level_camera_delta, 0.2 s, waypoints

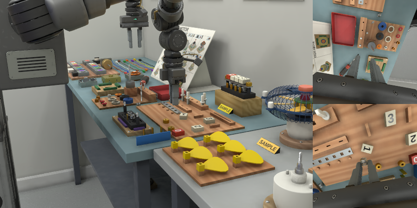R 49 353 1235, 0 100 1, 27 1 -96, 16. L -95 200 1569, 0 100 0, -95 0 -30, 27. Base. Camera 1274, -1 28 96, 100 3 0

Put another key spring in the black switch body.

R499459499502496501484 L504494489496500498500 B500500500
